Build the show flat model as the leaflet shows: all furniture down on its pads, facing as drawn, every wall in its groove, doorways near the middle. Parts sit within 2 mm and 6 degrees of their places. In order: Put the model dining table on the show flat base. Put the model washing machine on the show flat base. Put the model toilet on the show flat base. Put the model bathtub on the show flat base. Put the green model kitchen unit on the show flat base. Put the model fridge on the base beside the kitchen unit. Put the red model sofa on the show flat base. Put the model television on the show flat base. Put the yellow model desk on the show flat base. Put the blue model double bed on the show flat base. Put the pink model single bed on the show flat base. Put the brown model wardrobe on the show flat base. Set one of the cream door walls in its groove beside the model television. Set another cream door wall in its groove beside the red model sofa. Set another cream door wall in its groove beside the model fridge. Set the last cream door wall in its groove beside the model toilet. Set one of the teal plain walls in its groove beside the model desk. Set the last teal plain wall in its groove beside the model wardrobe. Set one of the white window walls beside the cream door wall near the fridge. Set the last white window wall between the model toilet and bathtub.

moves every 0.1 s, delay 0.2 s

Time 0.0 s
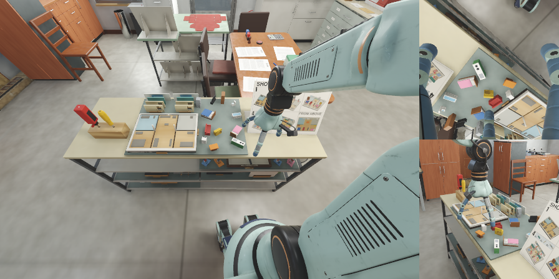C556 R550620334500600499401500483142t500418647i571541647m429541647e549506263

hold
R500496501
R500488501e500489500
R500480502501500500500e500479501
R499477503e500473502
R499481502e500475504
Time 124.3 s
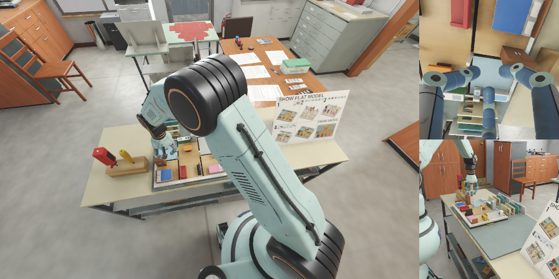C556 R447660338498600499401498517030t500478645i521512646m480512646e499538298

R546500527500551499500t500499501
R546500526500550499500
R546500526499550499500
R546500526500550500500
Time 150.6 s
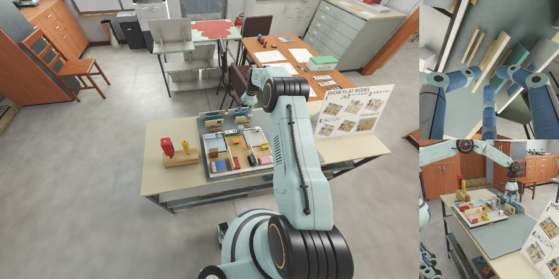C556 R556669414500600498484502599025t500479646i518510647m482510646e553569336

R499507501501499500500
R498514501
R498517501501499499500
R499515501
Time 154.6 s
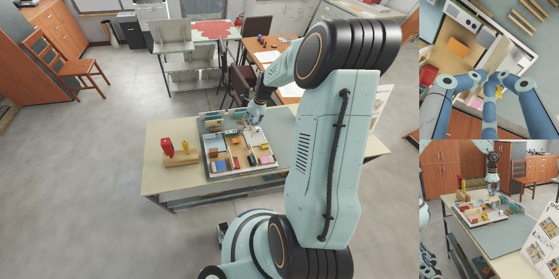C556 R555652378497600500597503522001t500488646i504504645m494504645e553531313

R500529500
R500521500500500500500
R500510500
R500503500
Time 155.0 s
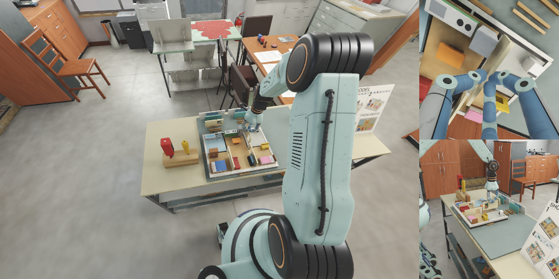C556 R555665377497600499598503518001t500488646i504504645m494504645e553537318

hold
R500500500
hold
R499502499
R499504497500500499500
R499504496
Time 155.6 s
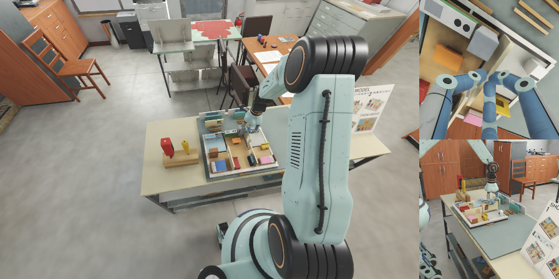C556 R555667377497600499598503518001t500488646i504504645m494504645e553538319

R499504497500500499500
R499504498500500499500
R499505499
R500505499
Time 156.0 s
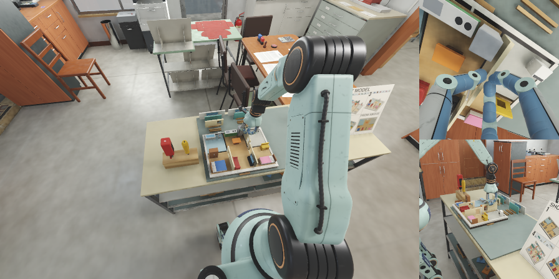C556 R555669376498600499598502518001t500488646i504504645m494504645e553539320

R500505499
R500504500
R500505500
R500505499501500500500
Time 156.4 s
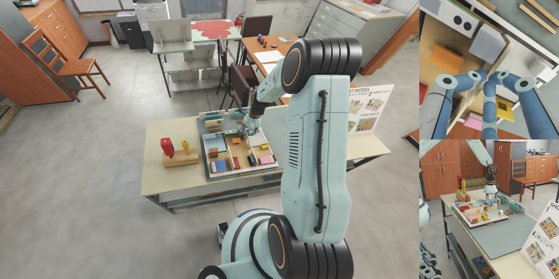C556 R554671375498600499598502518001t500488646i504504645m494504645e552540321

R500505499
R500504500
hold
hold
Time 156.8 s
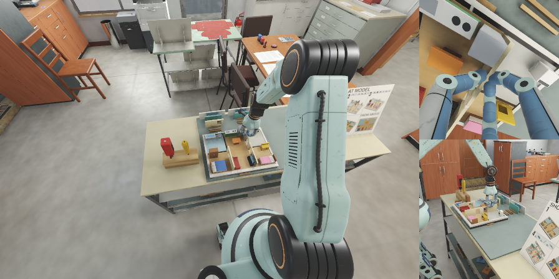C556 R554672375498600500598502518001t500488646i504504645m494504645e552541321

R500500500
hold
hold
hold
hold
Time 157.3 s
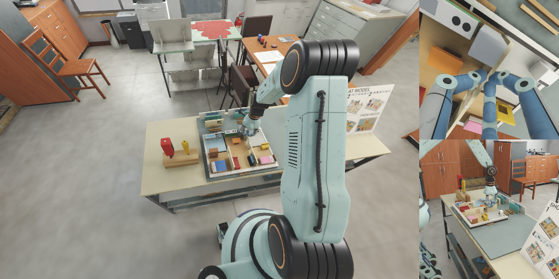C556 R554672375498600500598502518001t500488646i504505645m494505645e552541321

hold
Rt500511495i488492492m511493493
Rt500501500i499500500m501500500
Rt500498500i502501500m498501500
Rt500496500i503502500m497502500
Rt500491500i510505500m492504500
Rt500490500i510504501m492504501
Rt500495500i509503501m492503501
Rt500499500
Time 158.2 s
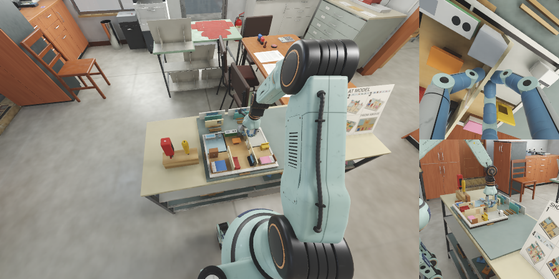C556 R554673375498600500598502518010t500483646i508507646m490507645e552541321

Rt500502500i503501500
hold
hold
hold
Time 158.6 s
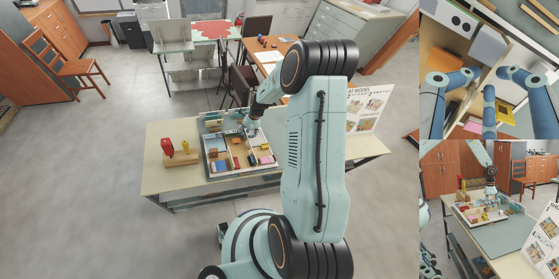C556 R554672375498600500598502518025t500479646i517510647m483510646e552541321

R500496500
R500488500
R497480501500497500500
R492472504500492500500
R483471510500484499500
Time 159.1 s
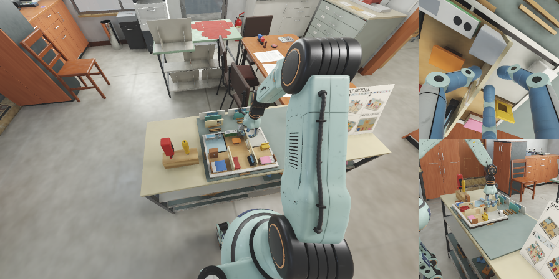C556 R554670375498600500598502518025t500479646i518511647m483510646e552539320

R473475518500474499500
R463483524500465499500
R453491530500457500500
R448497533500452500500
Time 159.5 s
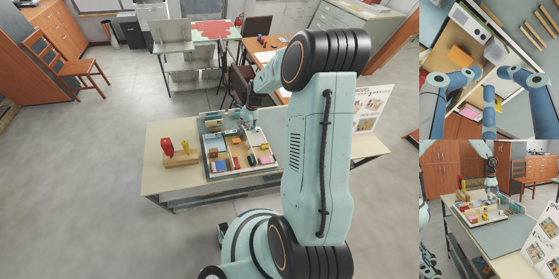C556 R547659380499600500591501541025t500479646i518511647m483510646e548535317

R448499533500451500500
R449502533500451500500
R453508530500456500500
R462515524500465500500
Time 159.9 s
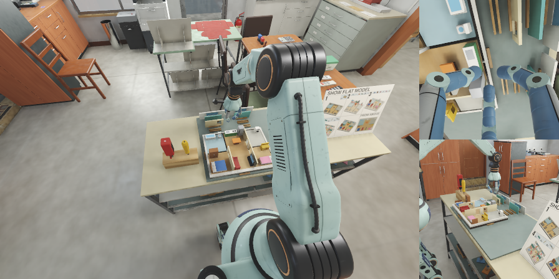C556 R526656394500600499543501590025t500479646i518511647m483510646e538544323

R473522518501474500500
R484524511501484500500
R493522505501492500500
R498516501
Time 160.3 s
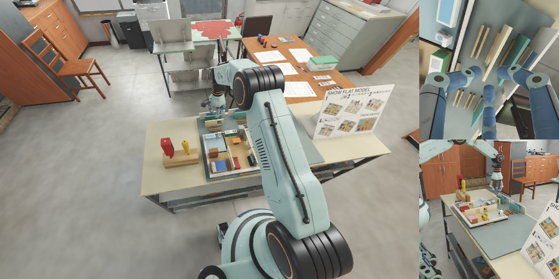C556 R509662404501600499490501599025t500479646i518511647m483510646e529560330

hold
hold
hold
hold
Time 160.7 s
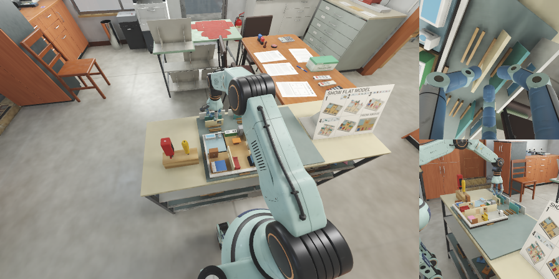C556 R507669405501600499482501598025t500479646i518511647m483510646e527565331

R500508501500500501500
R499516502
R499518501
R499514500
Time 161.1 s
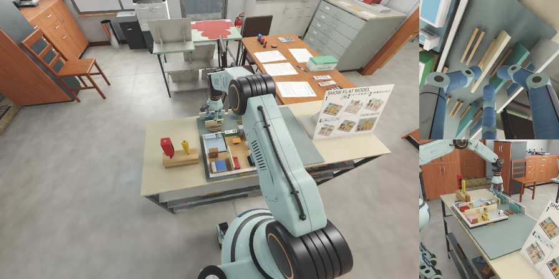C556 R507670406501600500483501598025t500479646i518511647m483510646e527566332

R500508500
hold
hold
hold
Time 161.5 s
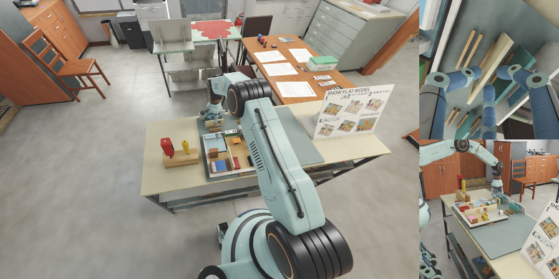C556 R507676406500600499483501598025t500479646i518511647m483510646e527570333

Rt500504500i496497500m503498500
hold
Rt500505500i496497500m504498500
Rt500504500i495497500m504498500
Rt500504500i495497500m504498500
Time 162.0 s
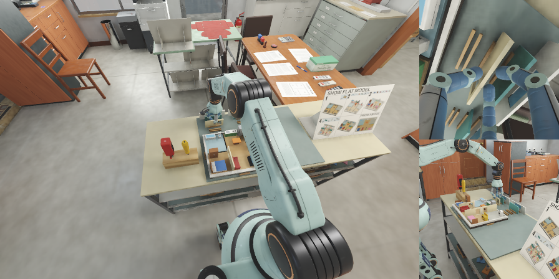C556 R507676406500600500483500598020t500482646i516509647m484509646e527570333

Rt500504500i495497500m504498500
Rt500505500i495497499m504498500
Rt500499500i495497499m504498500
Ri495496499m500499500
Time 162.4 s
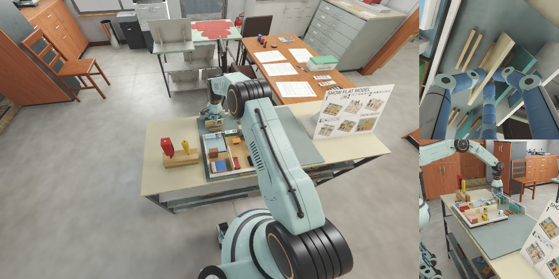C556 R507676406500600500483500598011t500486647i511506647m488507646e527570333

Ri495496500m499500500
Rt500505498i496497497m504497498
Rt500514493i487492490m515491491
Rt500521488i480487482m523486483
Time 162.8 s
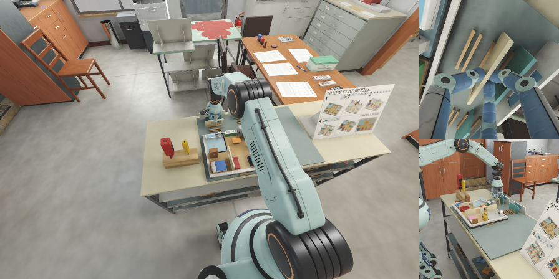C556 R507676406500600500483500598007t500485647i507505647m490506647e527570333

Rt500522487i478485480m524486481
R500496500t500521488i478485482
R500488500i478486481
R501478498500503501500
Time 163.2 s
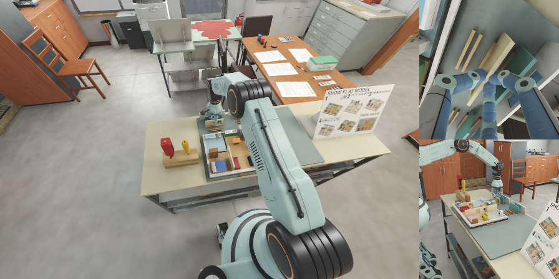C556 R507676406500600500483501598001t500488646i504504645m494504645e527570333

R502469494500506501500
R505465489500513500500
R508467482499523500500
R512475475499533501500
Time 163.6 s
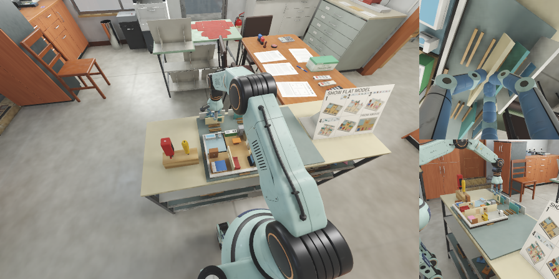C556 R507667405499600500487500599001t500488646i504504645m494504645e528563331

R515484468499542501500
R517492463499548501500
R518497461499549501500
R517502463498548501500
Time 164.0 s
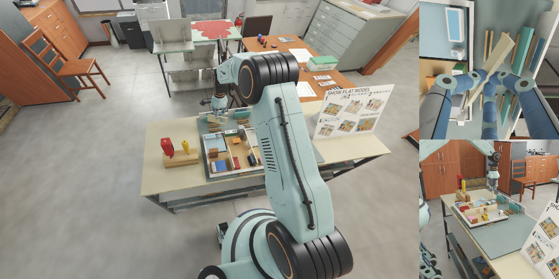C556 R511657397499600500525500597001t500488646i504504645m494504645e532546323

R517507464498548501500
R514514470498540501500
R511520477498531501500
R507522487499518500500
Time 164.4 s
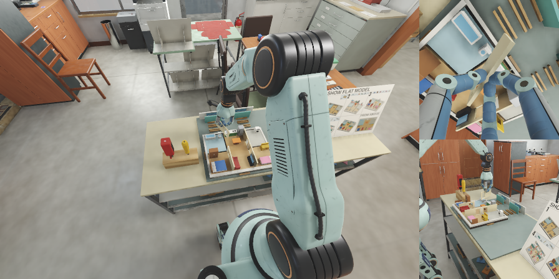C556 R519657378497600501588502548001t500488646i504504645m494504645e536535315

R503521494499508500500
R500515498500503500500
hold
R500501500
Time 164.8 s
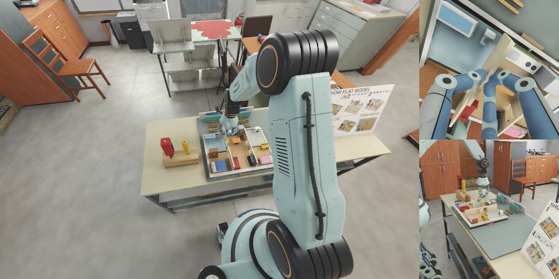C556 R523666371496600500598504518001t500488646i504504645m494504645e537536316

hold
hold
R500501499
R501502498499499499500
R503503497
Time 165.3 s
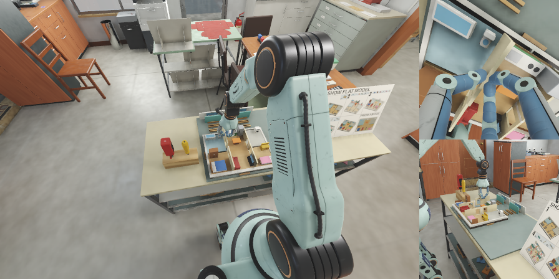C556 R523667371496600500598504517001t500488646i504504645m494504645e536537317

R503504497499499499500
R502504498
R501504499
R501505499
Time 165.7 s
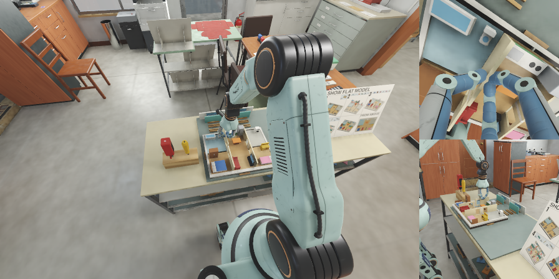C556 R524669370498600499598503518001t500488646i504504645m494504645e536537317

R500505499
R500505499
R500505499501500500500
R500505499
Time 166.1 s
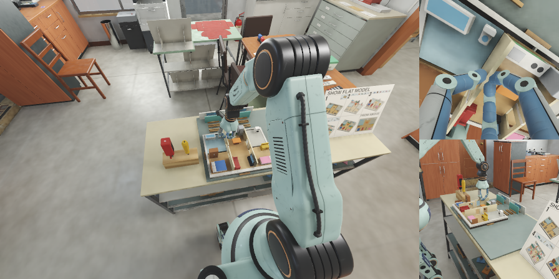C556 R524671370498600499598502518001t500488646i504504645m494504645e536538318

R500505499
R500504500
hold
R500503499
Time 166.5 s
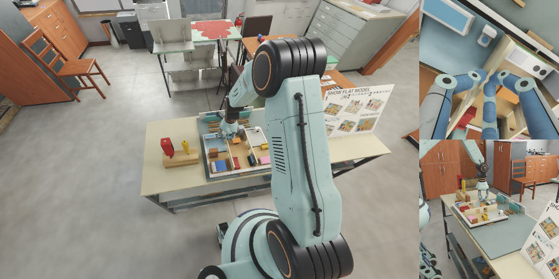C556 R524672370498600500598502518001t500488646i504504645m494504645e536539319

hold
hold
R500500500
hold
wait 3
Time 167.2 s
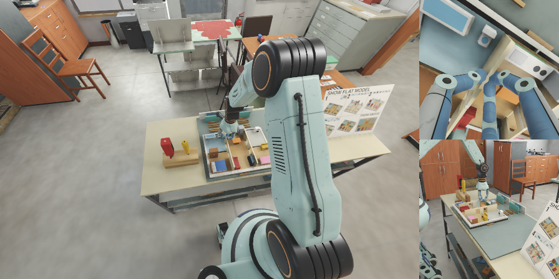C556 R524673370498600500598502518001t500488646i504504645m494504645e536539319

hold
Rt500510495i488492492m512493492
Rt500500499i499500500m501500500
Rt500498500i502501500m498501500
Rt500496500i503502500m497502500
Rt500492500i510505500m492504500
Rt500491500i510505500m492504500
Rt500495500i509504501m492503501
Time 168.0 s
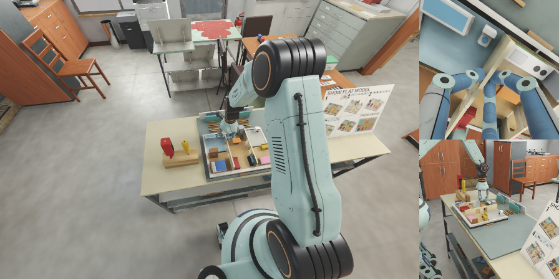C556 R524673370498600500598502518006t500485646i507506646m492506645e536539319

Rt500500501m495502501
Rm497501501
hold
Ri501500500
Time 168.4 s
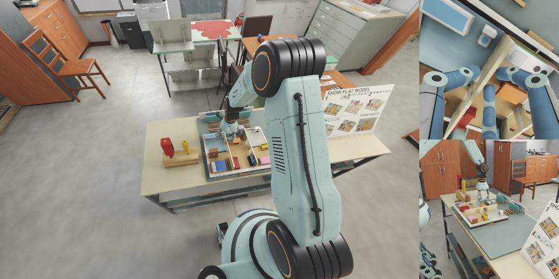C556 R524673370498600500598502518024t500478646i516510646m484510646e536539319

hold
R501496500
R501489500
R502482504500496500500
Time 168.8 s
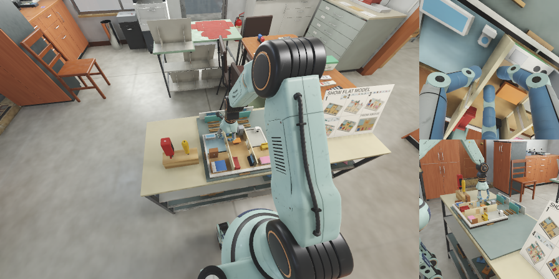C556 R524673370498600500598502518025t500479647i517510646m482510646e536539319

R506477510500490499500
R512477521500482499500
R518481533501473500500
R523488543501465500500
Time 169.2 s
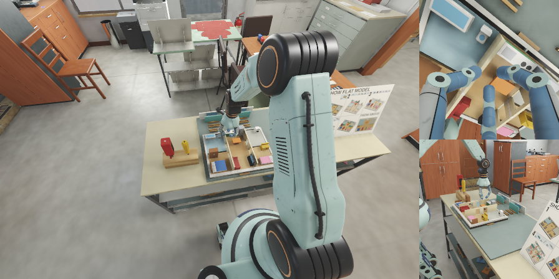C556 R525665372498600500597502525025t500479647i518511646m482510646e537536316

R526494550500459499500
R529498555500454498500
R529500555501454499500
R529501553501455499500
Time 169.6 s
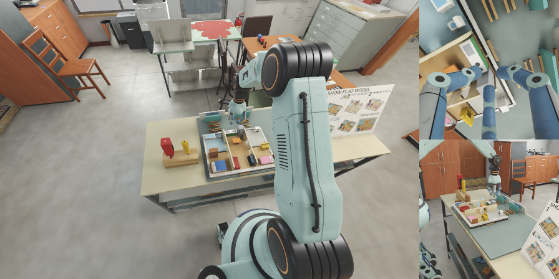C556 R536660393499600499566501575025t500479647i518510646m482510646e542542322

R527504550501458499500
R523509544501463499500
R518515534501472499500
R511518522501481500500
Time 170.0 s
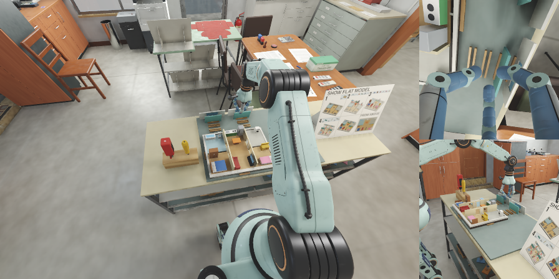C556 R548661415500600499507501600025t500479647i518510646m482510646e548562333

R505517511501491500500
R502512504
R500506502
R500502501501500500500
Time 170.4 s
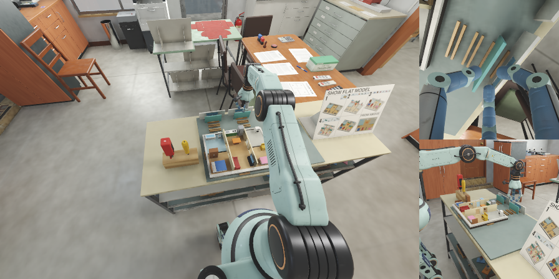C556 R553668423500600499483501599025t500479647i518510646m482510646e551583339

hold
hold
R500508501
R500515502
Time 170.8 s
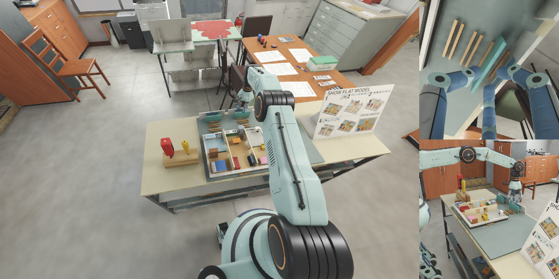C556 R553669423501600500483500599025t500479647i518510646m482510646e551583339

R500518501
R500514500
R500507500
hold
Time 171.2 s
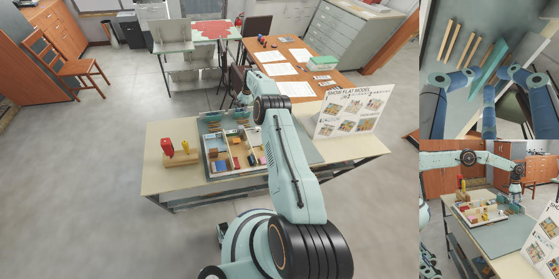C556 R553675423501600499483501599025t500479647i518510646m482510646e551588340

hold
R500501500t500506499i496498500m504498500
hold
Rt500505500i496497500
Rt500504500i496497500m504498500
